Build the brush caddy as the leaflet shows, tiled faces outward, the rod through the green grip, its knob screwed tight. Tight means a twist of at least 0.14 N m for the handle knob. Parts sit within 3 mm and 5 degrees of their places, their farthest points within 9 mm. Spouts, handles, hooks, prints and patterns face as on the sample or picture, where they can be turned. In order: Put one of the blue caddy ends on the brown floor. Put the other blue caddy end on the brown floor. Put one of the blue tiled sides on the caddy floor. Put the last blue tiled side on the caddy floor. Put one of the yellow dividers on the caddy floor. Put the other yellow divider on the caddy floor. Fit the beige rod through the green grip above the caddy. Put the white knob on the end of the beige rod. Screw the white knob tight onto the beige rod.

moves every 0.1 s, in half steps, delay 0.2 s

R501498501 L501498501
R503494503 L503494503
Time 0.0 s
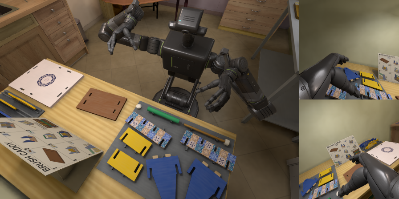C556 R469604396521555419406490469096t515488623i521606624m504606625r487607622l472604602e428627474 L557617332418551472496543590096t515512623i521394624m504394625r487393622l472396602e647658343

R503486506e500492494 L503484506e496492501
R503474506499500501500e501482496 L503472506499500501500e496484507
R503462506e503472503 L503462506e499476513
R503458506e504466501 L503458506e497470514
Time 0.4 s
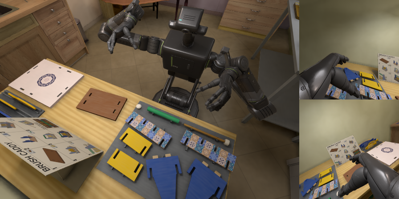C556 R469602396521555419406490469096t515488623i521606624m504606625r487607622l472604602e428626473 L557615332418551472496543590096t515512623i521394624m504394625r487393622l472396602e647657342

R504448504e506458500 L503448503e494462514
R503446503e506456497 L501446501e494460514
R501448501e506458503 L501450501e499460516
R500452500e507458507 L501452501e500460517
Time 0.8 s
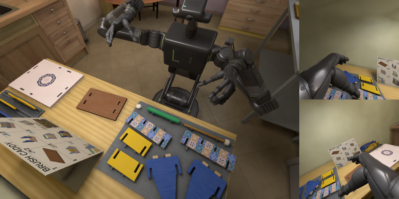C556 R470592397521554419406489469096t515488623i521606624m504606625r487607622l472604602e429618473 L557605333418550472496544590096t515512623i521394624m504394625r487393622l472396602e646650345

R501454501e506458511 L501454501e502462518
R501452501e506458508 L500452500e500460517
R501454501e506460508 L500454500e502462516
R501454499e504460507 L500454500e500462514
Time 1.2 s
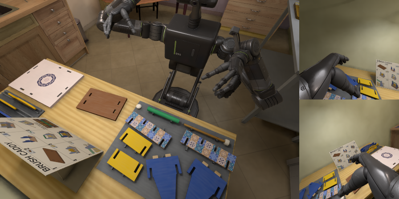C556 R470582397521555419406489469096t515488623i521606624m504606625r487607622l472604602e431609474 L557594333418550472496544590096t515512623i521394624m504394625r487393622l472396602e645641349

R501454499e506460506 L500456500e500462514
R500454500e506460506 L500456500e500462514
R500456500e504460507 L501456499e499464513
R500456500e504460504 L501456499e499462513
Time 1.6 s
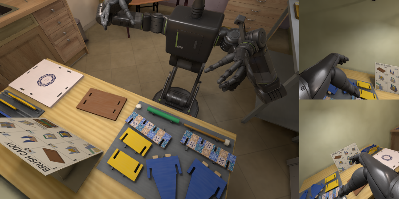C556 R470572397521555419406489468096t515488623i521606624m504606625r487607622l472604602e432600475 L557585333418550472496544590096t515512623i521394624m504394625r487393622l472396602e645632352

R501456499e504460501 L500456500e497462511
R501456499e504460501 L500456500e496462510
R500456497e503462500 L501458499e497462509
R499458499e504466499 L501460499e496466507
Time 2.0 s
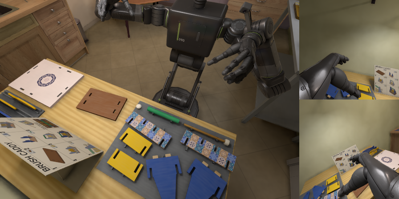C556 R470563397521555419406490469096t515488623i521606624m504606625r487607622l472604602e433591476 L557575333418550472496544590096t515512623i521394624m504394625r487393622l472396602e645624354

R500460500e503466497 L500460500e494466506
R500462500e503466497 L500462500e494468506
R501462499e503468494 L499464499e494470506
R501466499e501470493 L500466497e492472506
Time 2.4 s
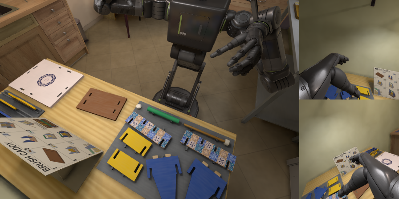C556 R470554397521555419406489469096t515488623i521606624m504606625r487607622l472604602e434583476 L557567332418550472496544590096t515512623i521394624m504394625r487393622l472396602e644616356

R500468497e503472494 L501466499501500499500e493472507
R499474499501500499500e501474501 L501474499e496478510
R500482500e500484497 L500482500e496490507
Re500500492 Le493502501
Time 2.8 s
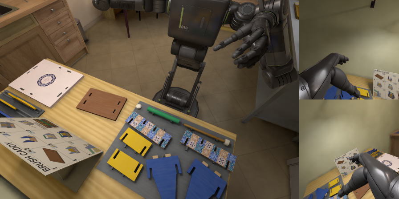C556 R470547396521555419406490469096t515488623i521606624m504606625r487607622l472604602e434577475 L557560332418551472496543590096t515512623i521394624m504394625r487393622l472396602e643610357

hold
hold
L503496500
hold
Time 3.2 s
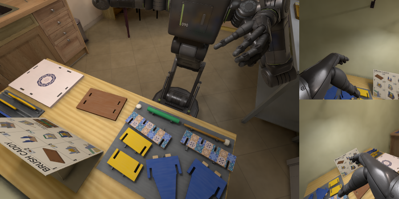C556 R469546396521555419406490469096t515488623i521606624m504606625r487607622l472604602e434575474 L557559332418551472496543590096t515512623i521394624m504394625r487393622l472396602e641609358

B501500499
B508498492
L500498500 B521495479
B535491466
B545488456
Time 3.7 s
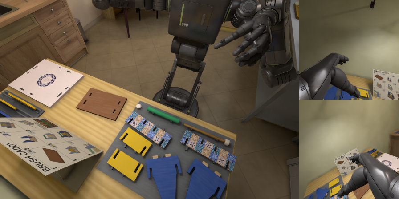C556 R469546397520555419405490469096t515488623i521606624m504606625r487607622l472604602e434575474 L556558332418551473497543590096t515512623i521394624m504394625r487393622l472396602e640609357

B552485450
B553485448
B550486450
B543488456
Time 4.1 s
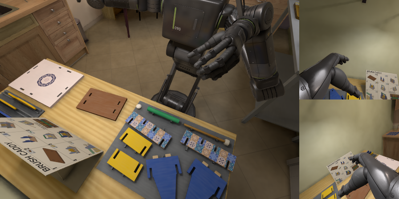C556 R449546394511555417402490481096t515488623i521606624m504606625r487607622l472604602e424575476 L528559319416551483508543590096t515512623i521394624m504394625r487393622l472396602e614609335

B533491466
B520495480
hold
hold
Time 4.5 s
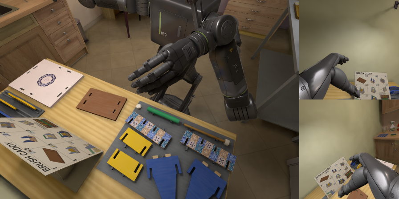C556 R427546396500555417401491494096t515488623i521606624m504606625r487607622l472604602e415575481 L495559311414551495520543588096t515512623i521394624m504394625r487393622l472396602e585609315

hold
hold
hold
hold
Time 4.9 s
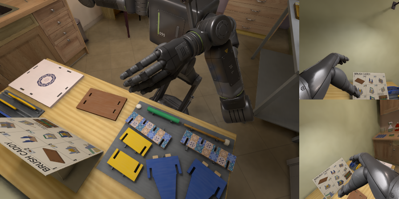C556 R428545397498555416401490495096t515488623i521606624m504606625r487607622l472604602e414575481 L494558312414551495521543588096t515512623i521394624m504394625r487393622l472396602e582609313

hold
hold
hold
hold
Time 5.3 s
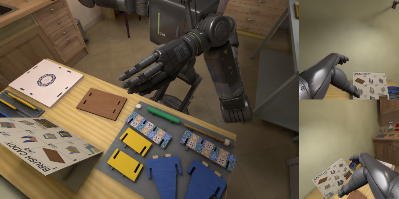C556 R426546396499555417401490495096t515488623i521606624m504606625r487607622l472604602e414575481 L493559311414551496521543588096t515512623i521394624m504394625r487393622l472396602e582609313

Lm500503500
Li498500500m500520498r500513502l500503502
Li496500500m500547483r501546492l502524507
Li495500500m502555459r502561468l506556494
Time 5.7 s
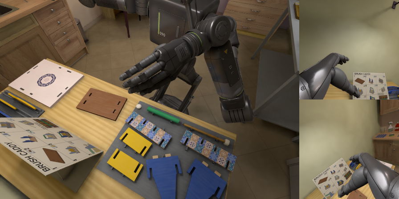C556 R427546397499555416401490495096t515488623i521606624m504606625r487607622l472604602e414575481 L493559311414551496521543588096t515512623i521394624m504394625r487393622l472396602e582609313

Lm502538454r502549450l507560465
Li498500500m502515468r502521458l504537454
Lr501504479l501508467
Ll500499486
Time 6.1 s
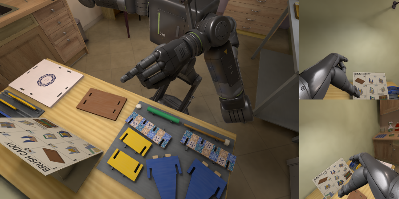C556 R427546397499555416401490495096t515488623i521606624m504606625r487607622l472604602e414575481 L493559311414551496521543588073t515512623i516395624m506454588r489456591l477452595e582609313

Rt500501500i500499500m500499500r500499500l500499500 Lm500500499r500499495l501499495
R504500496500494503500t500506501i500494501m500493500r500493500l500495503
R508504491500486508500t500512501i500489501m500488500r500488500l500492504 Lr500500498
R514506489502478513500t500515501i500486501m500488500r500488500 Lr500500499l500500499
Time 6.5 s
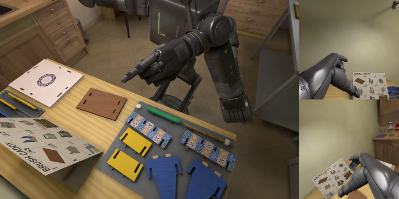C556 R427546397498555416401490495096t515488623i521605624m504606625r487606622l472604602e414575481 L493559311414551496521543588072t515512623i515395624m506457575r490460569l479461561e582609313

R517506486502472516500t500513500i500488500m500488500r500488500l501493503
R518508481500470517500t500512500i500489500m500488500r500488500l501493503
R520508480499468518500t500513500i500489500m500488500r500488500l500489503
R520510480500468520500t500506500i500495500m500489500r500490500
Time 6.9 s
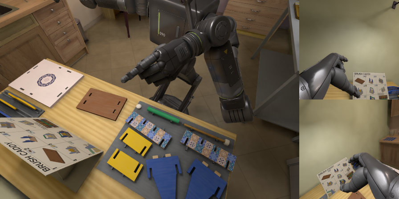C556 R429547394506556417404482480072t515504624i521590626m504592625r488592622l472595607e415578485 L493559311414551496521543588072t515512623i515394624m506457575r490460567l479461560e582609313

R520508480500468520500t500504500i500495500m500495500r500495500l500495500
R520508480499468518500t500499500i500499500m500499500r500497500l500496499
R520508480500468517500t501511498i500493499m500498499l500495500
R518508479502468518500t500502500i500498500m500499500l500498500
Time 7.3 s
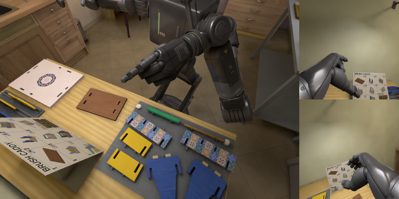C556 R434550390518558420414469459051t515514624i521581626m504579625r488579622l472584610e416583489 L493559311414551496521543588072t515512623i515394624m506457575r490460566l479461559e582609313

R520508477502468518500t500509499i500494499m500496499l500499500
R520508477499466518500t499497501i500501501m500500501
R520508477499466518500i500502500l500499500
R518508479502468518500i500503500
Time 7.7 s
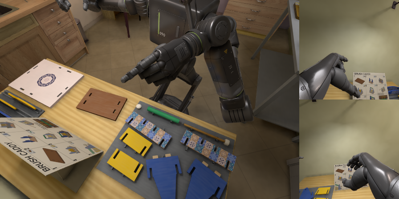C556 R438552386528561426431459440042t515519624i521576625m504577625r488578622l472581609e416586489 L493559311414551496521543588072t515512623i515394624m506457575r490460566l479461559e582609313

R521508479502468518500t500498500
R521508479500468520500
R521508479499468518500
R521508479500468517500 L511512494500502494500
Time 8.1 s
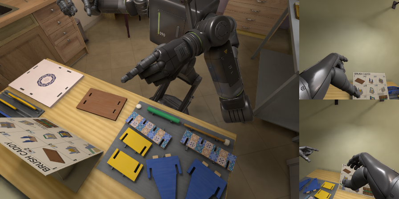C556 R443554381537566435455451425045t515517625i521577625m504577626r488578622l472580609e415589484 L493559311414551496521543588072t515512623i515394624m506457575r490460566l479461559e582609313

R521508479502468518500 L523532486500502489500
R522508477500468520500 L538552476498504482500
R522508477500468520500 L549566470498506476500
R522508477502468518500 L555574467497506472500
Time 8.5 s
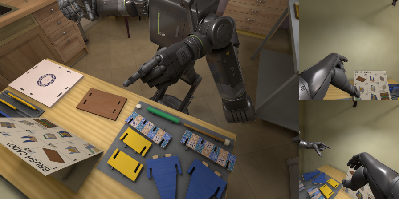C556 R447557377542571444481447417046t515517624i521577625m504578626r488578622l472580609e414592475 L495562310416554496523542588072t515512623i515394624m506457575r490460566l479461559e586610314

R522508480502468518500 L555578467497506472500
R521508479500468520500 L555580467497506472500
R521508479500468520500 L552580467498506470500
R521508479502468518500 L552580467498506470500
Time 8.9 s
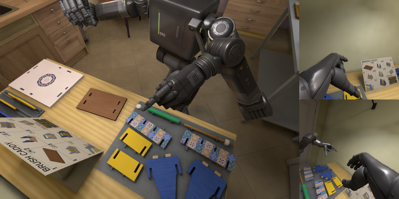C556 R451559372544578455508447416046t515517624i521577625m504578626r488578622l472580609e413594463 L506578303428569498535538586072t515512623i515394624m506457575r490460566l479461559e604612319

R520506480500468517500 L549578467497506472500
R520508480500468517500 L552580467498506470500
R521508479500468520500 L552580467498506470500
R522508480500468520500 L549580467498506470500
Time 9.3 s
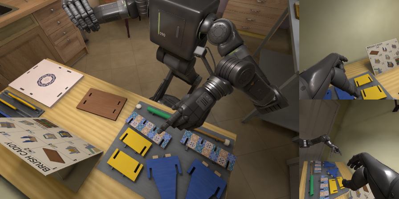C556 R456561368542584466535450421046t515517624i521577625m504578626r488578622l472580609e414592450 L518596296444583500546531583072t515512623i515394624m506457575r490460566l479461559e619611327

R521508481502468518500 L549580467497506472500
R521508481502468518500 L551580469497506472500
R520508480499468518500 L551578469498504470500
R521508481499468518500 L549580467497504469500
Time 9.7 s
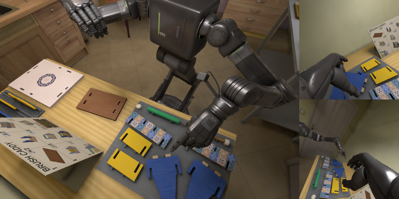C556 R460563363537590477560457432046t515517624i521577625m504578626r488578622l472580609e416589438 L530615288463593501556521580072t515512623i515394624m506457575r490460566l479461559e628610332

R521508481502468518500 L548580469496506470500
R521508481502468518500e522472452 L546584470497506472500
R521508481500470517500e521470459 L542584471498504476500
R520508483500470517500e524472459 L534586480500504480500
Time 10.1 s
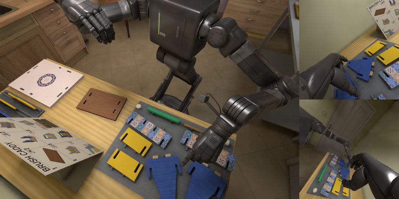C556 R465566359529594485580467449046t515517624i521577625m504578626r488578622l472580609e421585427 L542633281484599501562509578072t515512623i515394624m506457575r490460566l479461559e631609335

R520506486500472517500 L520580489498502487500
R515504490500478514500 L508568497499500493500
R510504493499484510500 L501550501
R506502497500490506500 L500528503
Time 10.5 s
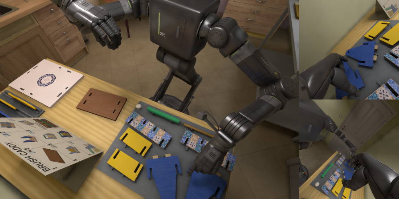C556 R469568355520598491592479469046t515517624i521577625m504578626r488578622l472580609e426579418 L550651275499600501565500576072t515512623i515394624m506457575r490460566l479461559e631611336

L500508503
hold
hold
hold
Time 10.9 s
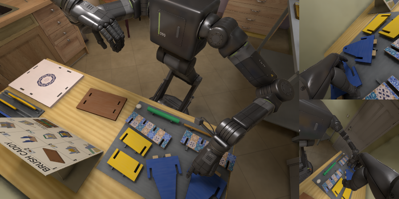C556 R470569353515599493596483476046t515517624i521577625m504578626r488578622l472580609e428577414 L550659275500600500565500576072t515512623i515394624m506457575r490460566l479461559e631614338

hold
hold
R500496506 L499494504
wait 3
L499522504t500499500i500501500
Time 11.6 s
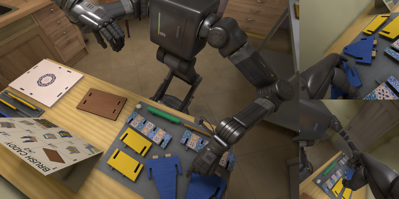C556 R470569354515599493596483476046t515517624i521577625m504578626r488578622l472580609e428577415 L550659275500600500565500576072t515512623i515394624m506457575r490460566l479461559e631614338

L499546504499502499500t500495501i500504501
L500552506i500504501
L499540504t500497501
L500522503
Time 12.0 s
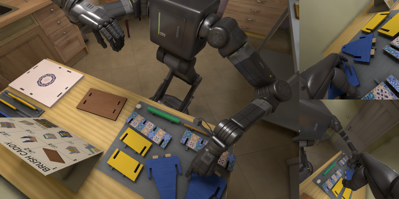C556 R470569354515599493596483476046t515517624i521577625m504578626r488578622l472580609e428577415 L550664276500600500565500576069t515510623i515396624m506457575r490460566l479461559e630617339

hold
L500498503
hold
Lt500497500i500505500
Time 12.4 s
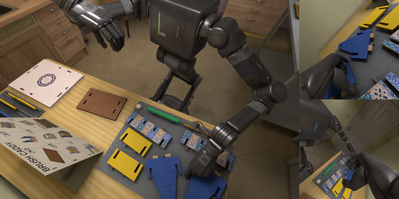C556 R470569354515599493596483476046t515517624i521577625m504578626r488578622l472580609e428577415 L550670276500600500566500575065t515507624i516399625m506457575r490460566l479461559e629619340

Lt500492500i500511500
Lt500489500i500513500
Lt500490500i500506500
Lt500497500i500506500
Lt500484500i500520499m500500498r500500498l500500498
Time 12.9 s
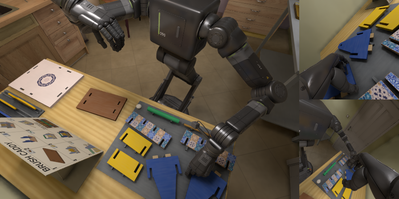C556 R470569354515599493596483476046t515517624i521577625m504578626r488578622l472580609e428577415 L550670276500600500566500575050t515498625i516410625m506457575r490460566l479461559e629619340

Lt501469498i502534496m500500497r500500497
Lt502463496i503536494m500500497r500500497l501500497
Lt502466497i503531496m500500497r500500497
Lt502468497i503530496m500500497r500500497l501499498
Lt501471498i502527497m500500497r500500497l500500498
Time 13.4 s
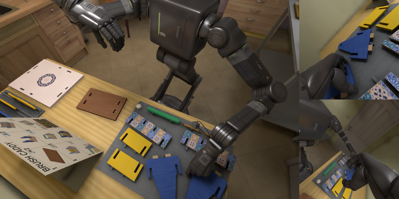C556 R470569354515599493596483476046t515517624i521577625m504578626r488578622l472580609e428577415 L550670276500600500566500575047t515498625i515414625m506456571r490460563l479461557e629619340

Lt501472498m500500497r500500497l500500498
Lt501473498i502526497m500500497r500500497l500500498
L500496503501500501500m500500497r500499497l500499498
L503486500506500506500m500500497l500499498
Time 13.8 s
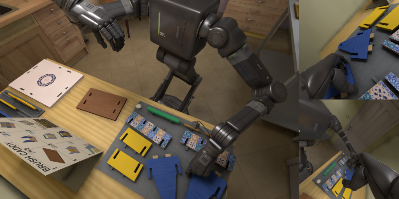C556 R470569354515599493596483476046t515517624i521577625m504578626r488578622l472580609e428577415 L550670276500600500566500575047t515497625i515414625m506456568r490460560l479460554e629619340

L507474496511500514500
L510462493519500521500m500499498r500499499l500499499
L513454493523500525500
L514450491523500528500
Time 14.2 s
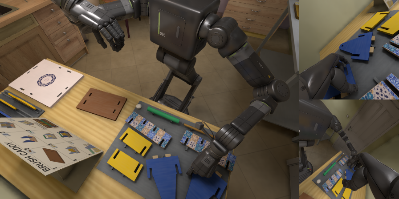C556 R470569354515599493596483476046t515517624i521577625m504578626r488578622l472580609e428577415 L550666275493600506566500576047t515497624i516413625m506456564r490459558l478459552e631618340

L517452489523500528500t502474498m500499499r499499499l500499499
L518454487523500528500
L517452486524502530500
L520454486526502528500i501525497r500499499
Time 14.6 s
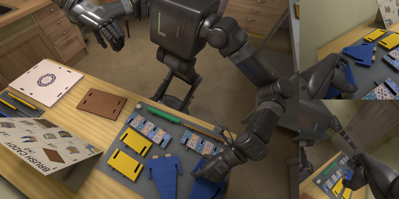C556 R470569354515599493596483476046t515517624i521577625m504578626r488578622l472580609e428577415 L553657273474594522565500576048t515497624i516413625m506455563r490458557l478458551e633614340

L523456483524500527500t501476499i501524498
L524458481524500530500i501523498
L524460481524500530500t501478499i502522498
L527460479526500528500t501476499i502523498
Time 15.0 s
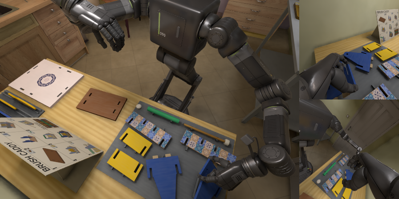C556 R470569354515599493596483476046t515517624i521577625m504578626r488578622l472580609e428577415 L557647270455581538565500576048t515497624i515413625m506455563r490457556l478458551e630616338

L528460477524500527500i502524498
L530460479523500528500
L530460479523500528500
L524460484520502528500
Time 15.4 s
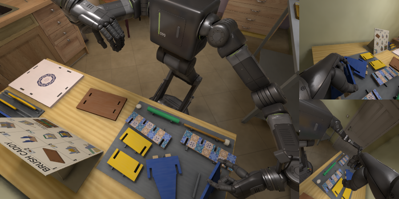C556 R470569353515599493596483476046t515517624i521577625m504578626r488578622l472580609e428577415 L562638265440561552565500576048t515497624i514413625m506455563r490457556l478458551e625617334

L514462497514504531500
L489472528502504530500
L461482560489504528500
L445490581479506527500e522562563
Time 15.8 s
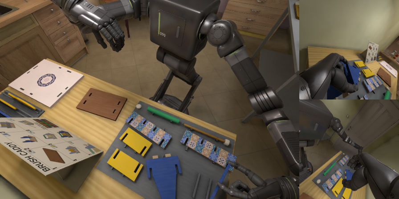C556 R470569353515599493596483476046t515517624i521577625m504578626r488578622l472580609e428577415 L566630263429539559566506575048t515497624i514413625m506455563r490457556l478458551e618616329

L438492588473506524500
L436494588472504523500t500475499
L436496588472504523500
L434496587472504523500
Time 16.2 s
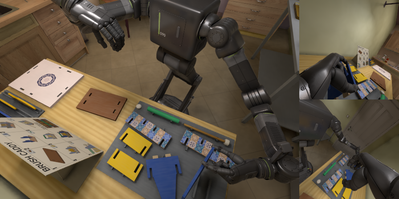C556 R470569354515599493596483476046t515517624i521577625m504578626r488578622l472580609e428577415 L554628279425535556566530569048t515497624i514413625m506455563r490457556l478458551e622628341

L433496588472504523500
L433496588472506523500i503525497e468554558
L436498588472506523500e465548555
L434496587473506524500t499474498e459546555
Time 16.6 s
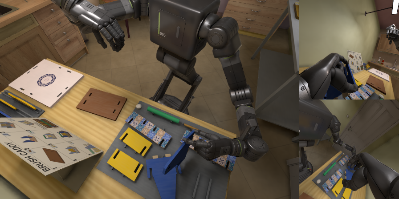C556 R470569354515599493596483476046t515517624i521577625m504578626r488578622l472580609e428577415 L539628297421533551561554559048t515497624i514413625m506455563r490457556l478458551e617642355

L434496587473506524500t499475499
L433498588472506523500t499476499i502523498
L433498588472504523500
L434496587472504523500
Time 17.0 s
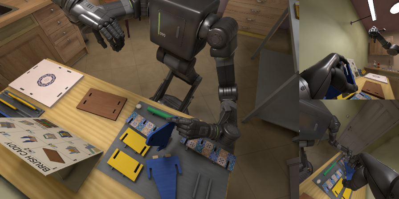C556 R470569354515599493596483476046t515517624i521577625m504578626r488578622l472580609e428577414 L525627316418530548552574543049t514498624i515414625m506455563r490457556l478458551e609652366

L434496587472506523500
L434496587472506523500e464514540
R500500503 L436496585472506523500e492504523
R501512501 L434498587472504523500e496502516
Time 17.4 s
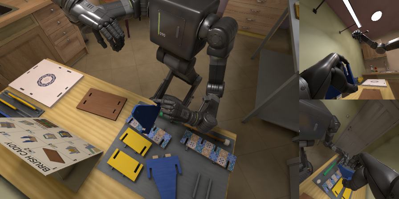C556 R470569354515599493596483476046t515517624i521577625m504578626r488578622l472580609e428577414 L510627334415526545540589524049t514498624i515414625m506455563r490457556l478458551e597659378

R503528500 L437498584473504521500e493504507
R504538499499500499500 L440498578475504520500e491502497
R504542499 L445498570476504519500t501476499i502522498e491500489
R504538499 L458498554482504516500e493500487
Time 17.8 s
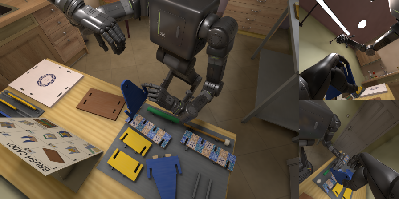C556 R471573353515599492596483476046t515517624i521577625m504578626r488578622l472580609e428579415 L496627352413521544525597504049t514498624i515414625m506455563r490457556l478458551e595660382

R504528499 L472498540487502510500e489502494
R504514501 L487498521493502507500e490502501
L497498509497500503500
R501498501
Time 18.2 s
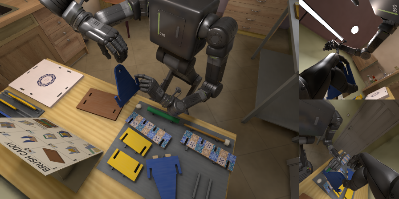C556 R471580353516598492596483476046t515517624i521577625m504578626r488578622l472580609e427585416 L488627362412518543516598492049t514498624i515414625m506455563r490457556l478458551e593660380

L501498501
hold
hold
hold
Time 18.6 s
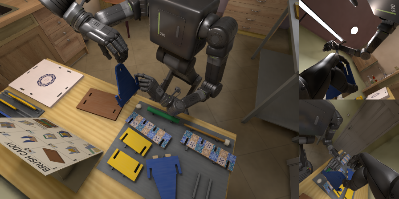C556 R472580353516598492596483476046t515517624i521577625m504578626r488578622l472580609e427586416 L488627363411517543515599492049t514498624i515414625m506455563r490457556l478458551e592660381

L503500500
hold
hold
hold
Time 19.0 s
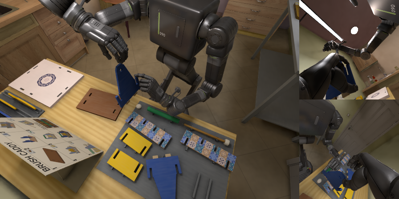C556 R472580353516598492596483476046t515517624i521577625m504578626r488578622l472580609e427586416 L488627363411517543515598492049t514498624i515414625m506455563r490457556l478458551e592660381

R503516503501512501500t500505500i500496500m500494499r500495500l500495500
R507536504501522501500
R507550504501520501500t500505500i500496500m500494500r500495500l500495500
R507554501501514501500t500504500i500496500m500495500r500495500l500495500
